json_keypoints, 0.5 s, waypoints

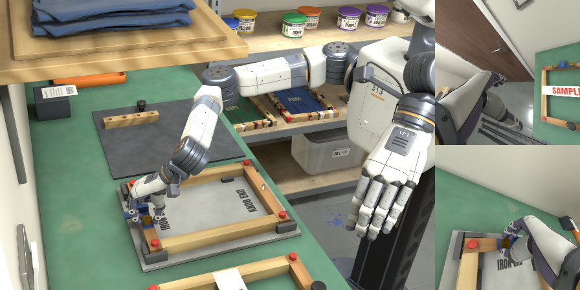R 697 -261 62, 0 0 -100, 66 -75 0, 24, tips 15 27 125, 25 65 126, 6 67 125, -9 40 58, -22 40 53. L 611 255 412, 0 0 -100, -97 -24 0, 96, tips 15 12 123, 21 -106 124, 4 -106 125, -13 -107 122, -28 -104 102. Base. Camera 1208 550 924, -56 -62 -56, -76 65 5
{"right": {"points": [697.6, -261.1, 182.1, 682.8, -244.3, 62.1, 711.8, -277.5, 62.0], "thumb": [15.2, 26.9, 124.9], "index": [24.7, 64.9, 125.8], "middle": [5.7, 67.1, 125.4], "ring": [-9.5, 39.8, 58.3], "little": [-21.7, 39.8, 52.5]}, "left": {"points": [611.0, 255.1, 531.6, 554.9, 241.1, 411.6, 667.6, 268.5, 411.7], "thumb": [15.1, 12.0, 123.1], "index": [21.1, -105.7, 124.2], "middle": [4.0, -106.2, 125.3], "ring": [-12.5, -106.9, 121.5], "little": [-28.1, -104.4, 102.2]}, "base": [0.0, 0.0, 0.000]}

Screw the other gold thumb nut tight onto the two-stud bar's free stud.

{"right": {"points": [697.2, -261.1, 183.0, 672.6, -264.7, 63.1, 720.9, -256.6, 62.9], "thumb": [15.0, 24.5, 124.9], "index": [23.7, 69.5, 125.7], "middle": [5.7, 68.1, 125.4], "ring": [-9.4, 40.0, 64.5], "little": [-21.5, 39.4, 59.3]}, "left": {"points": [611.3, 254.9, 531.6, 555.0, 241.4, 411.5, 668.0, 267.9, 411.7]}, "base": [0.0, 0.0, 0.001]}
